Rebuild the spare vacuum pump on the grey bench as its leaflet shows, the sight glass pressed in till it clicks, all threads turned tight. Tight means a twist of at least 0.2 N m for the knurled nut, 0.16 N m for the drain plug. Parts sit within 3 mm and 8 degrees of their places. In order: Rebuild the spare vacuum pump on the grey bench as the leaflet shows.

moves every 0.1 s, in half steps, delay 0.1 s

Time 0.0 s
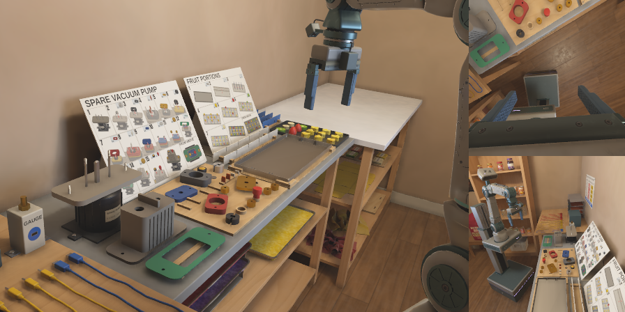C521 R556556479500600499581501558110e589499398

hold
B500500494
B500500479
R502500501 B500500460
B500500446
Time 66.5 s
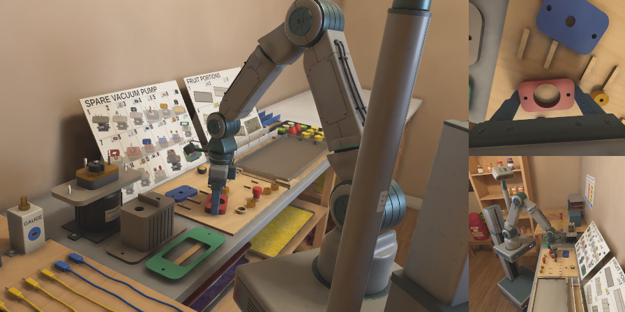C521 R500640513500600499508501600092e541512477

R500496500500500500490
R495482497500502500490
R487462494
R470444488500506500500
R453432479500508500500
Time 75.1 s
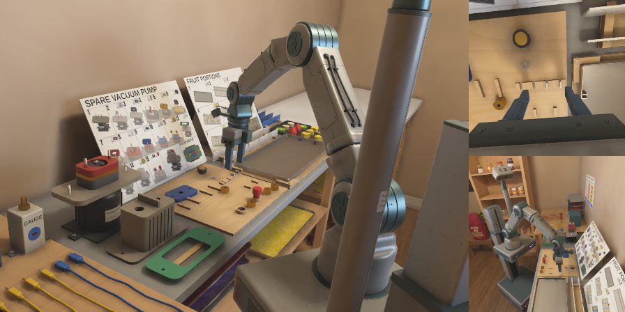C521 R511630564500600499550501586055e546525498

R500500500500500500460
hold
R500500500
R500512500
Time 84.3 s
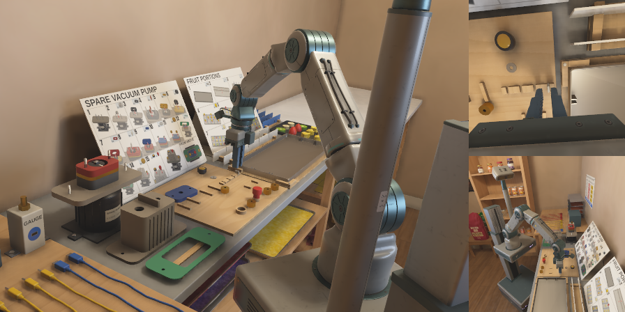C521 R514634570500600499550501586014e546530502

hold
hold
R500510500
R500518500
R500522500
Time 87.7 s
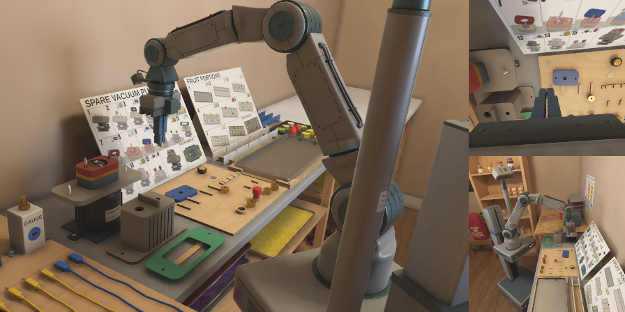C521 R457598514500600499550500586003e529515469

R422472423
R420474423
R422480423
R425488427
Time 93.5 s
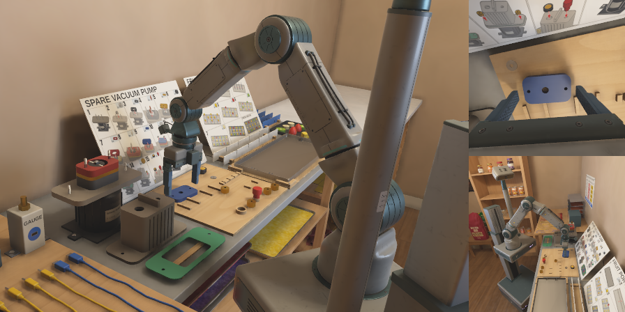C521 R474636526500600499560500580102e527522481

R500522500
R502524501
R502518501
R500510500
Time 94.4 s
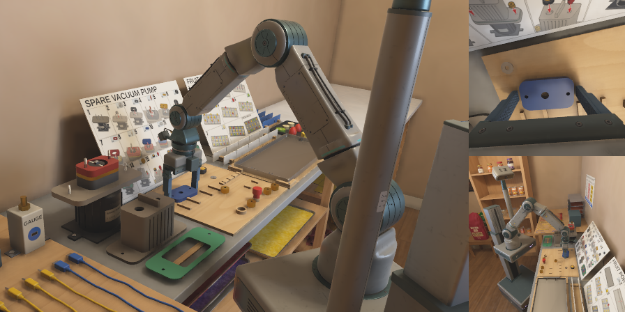C521 R474641526500600499560500580102e526525483

R500500500500500500460
R500500500500500500490
R500488500500500500490
R500468500500500500490
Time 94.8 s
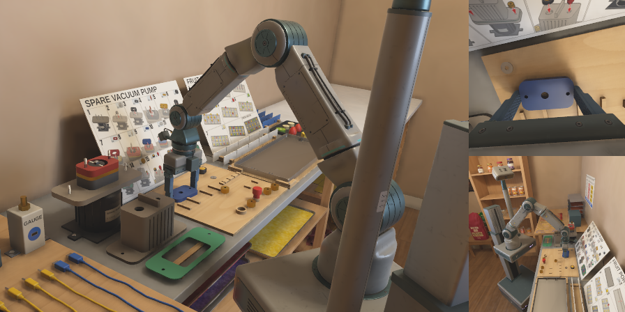C521 R474640526500600499560500580092e526524483

R497440496
R494416490
R482402482500498500500
R471398472
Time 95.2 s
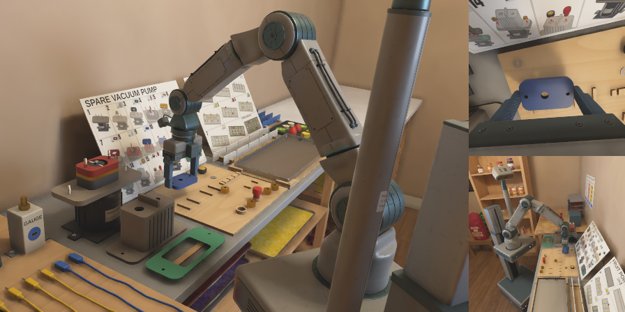C521 R473625524500600499560501580092e530518478

R460402460500498500500
R451408451500496500500
R443418445500496500500
R438426440500496500500
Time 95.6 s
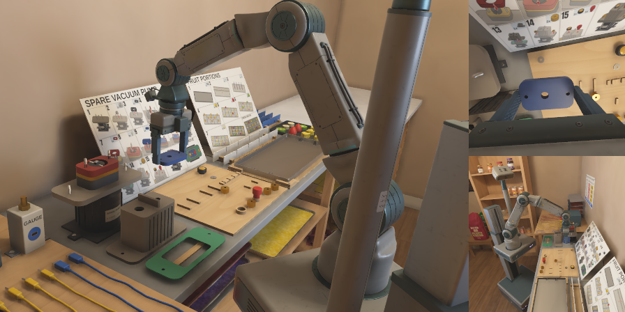C521 R463606515500600499558500581092e531514470

R434434434500494500500
R432440431500494500500
R426450428500494500500
R425458427
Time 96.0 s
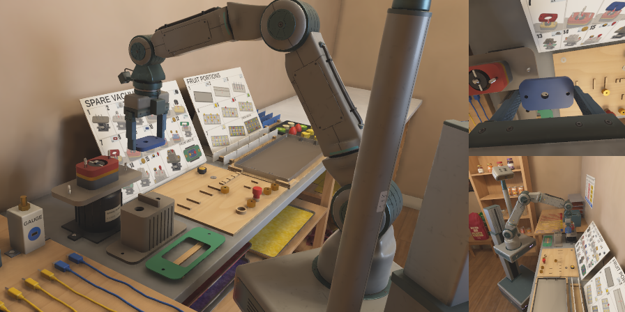C521 R451595502501600500555500583092e528514465

R425468427500496500500
R428476429499494502500
R434490436499494502500
R446504447
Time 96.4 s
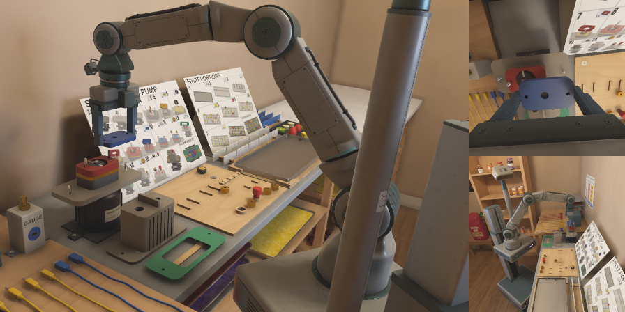C521 R434589486500600499552500586092e517519461

R462516463500498500500
R482522482500498500500
R496518496
R501510498
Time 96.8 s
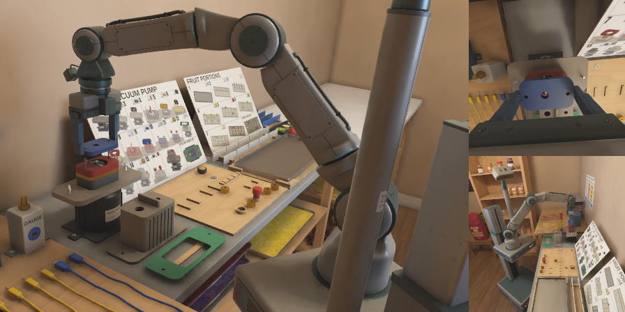C521 R429594481501600499551500586092e513522459

hold
hold
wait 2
R502502501
R502506501
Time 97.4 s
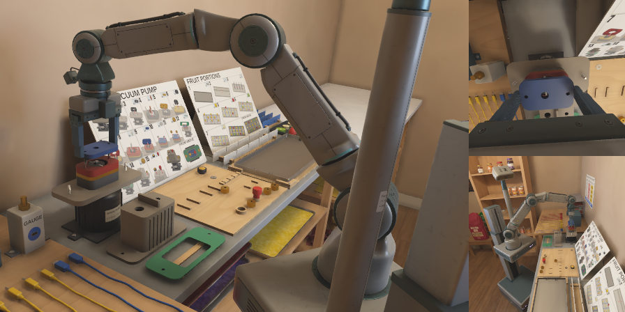C521 R429594480500600499551500586092e513522459

R502510501
R502512501
R502516501
R500520500
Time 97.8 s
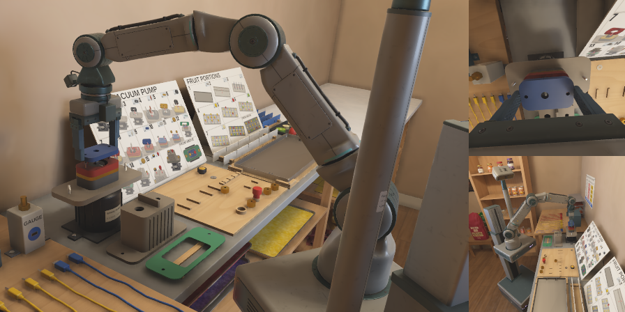C521 R429597481500600499551500586092e513523460

R500520500
R500516500
R502508501
hold
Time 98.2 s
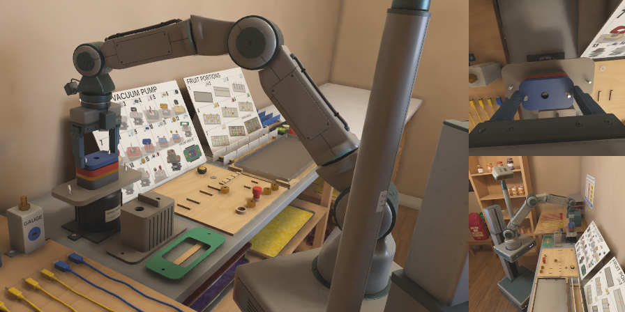C521 R429601481500600499551500586092e512523460

hold
hold
R501500498500500500510
R501500498500500500508
hold
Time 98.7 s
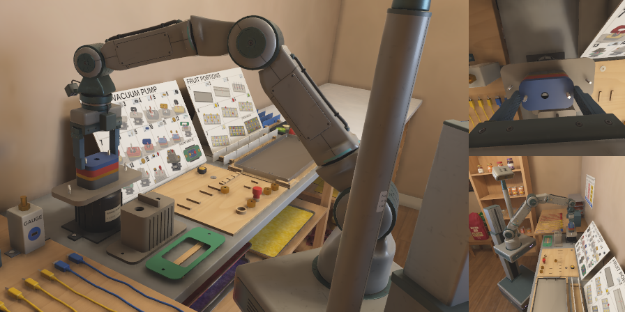C521 R429601481500600499551500586102e512523460

hold
R500490500
R500470500
R506450510
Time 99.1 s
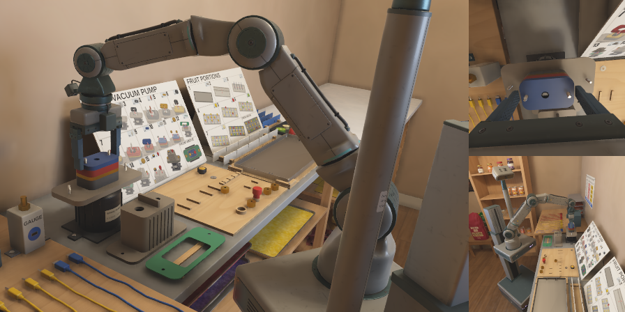C521 R429601481500600499551500586100e512523460

R517440524
R532448549500502500500
R547470572500504500500
R558496587500504500500
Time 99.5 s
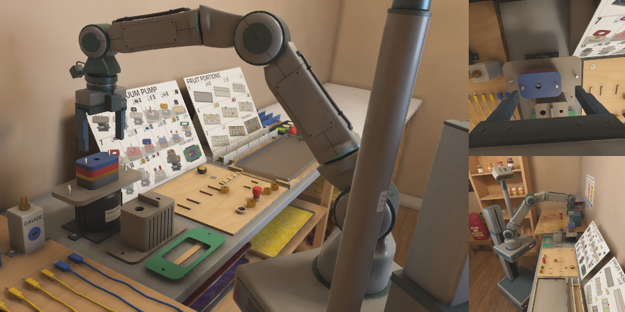C521 R433589487500600500551500586100e517520462

R559516589500504500500
R556534586500504500500
R552552579500504500500
R547568572500504500500
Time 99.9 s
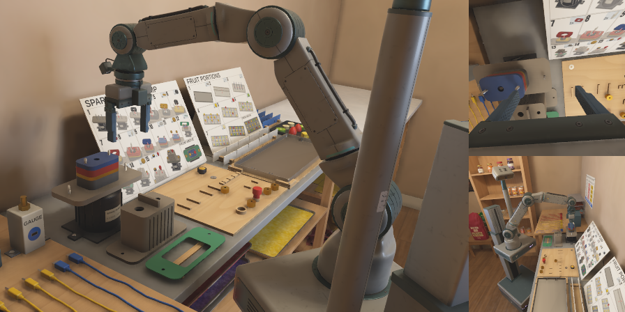C521 R445594506500600499554501584100e523518469

R541580562
R533590550500502500500
R525596539
R518598527
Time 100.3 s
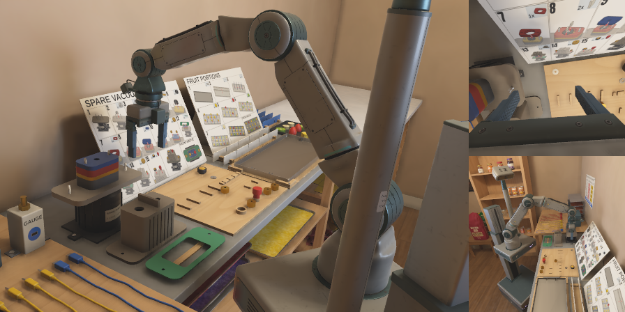C521 R453611518500600499555501583100e523522476

R511596519
R506586510500502500500
R504574504
R501556503
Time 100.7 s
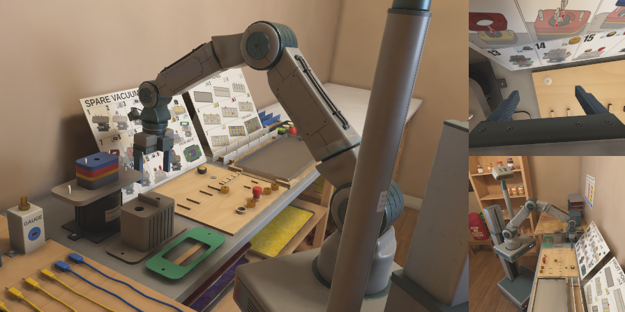C521 R455630521500600499556501583100e519528480

R500540500
R500526500
hold
hold
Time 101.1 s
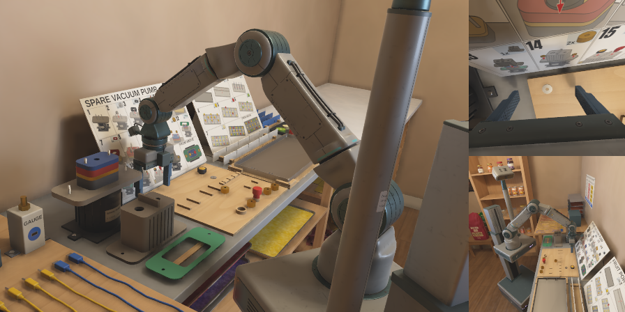C521 R455637521500600499556501583100e517530482

hold
hold
R500508500500500500460
R500516500500500500460
R500518500500500500460
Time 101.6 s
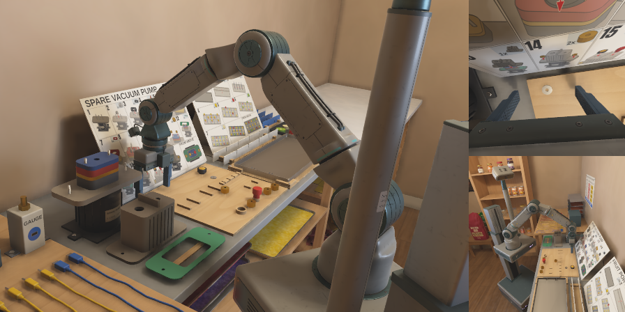C521 R455639521500600499556501583076e516531482

R500514500500500500469
hold
hold
hold
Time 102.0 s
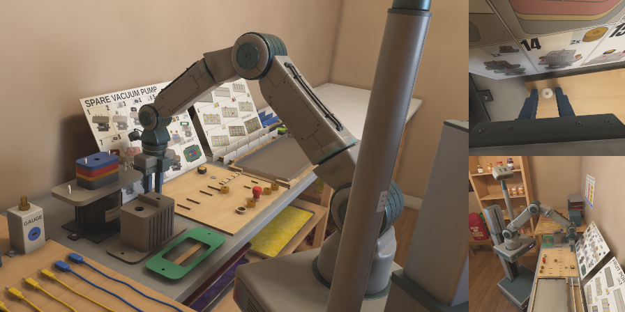C521 R455641521500600499556501583030e516532483

hold
hold
R500500500500500500470
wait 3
R500490500
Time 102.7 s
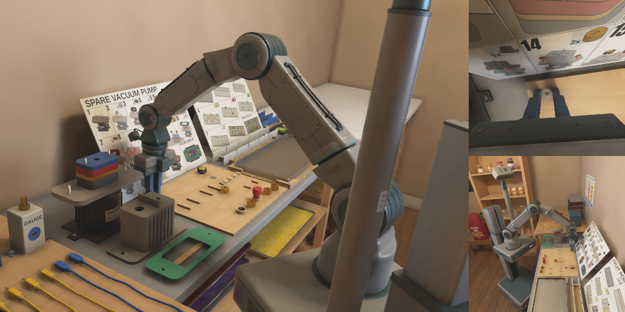C521 R455641521500600499556501583020e516532482

R500470500
R499444497
R496424494
R492410485
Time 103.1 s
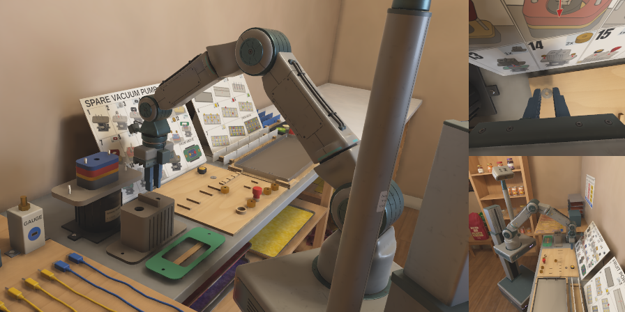C521 R454631521500600499556501583020e519528480

R486402475500498500500
R479400465
R473404455
R465412445501498498500
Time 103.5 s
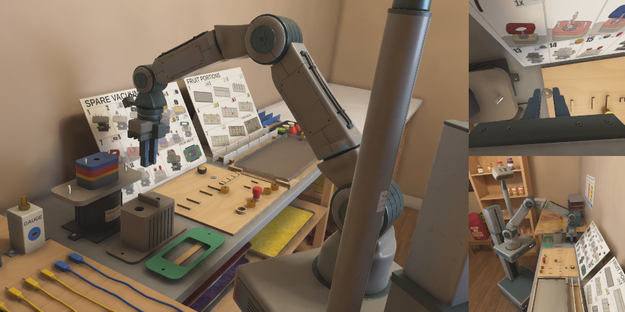C521 R451613515499600499555501583020e522522475

R459420438
R455430429500496500500
R451438422
R449448419
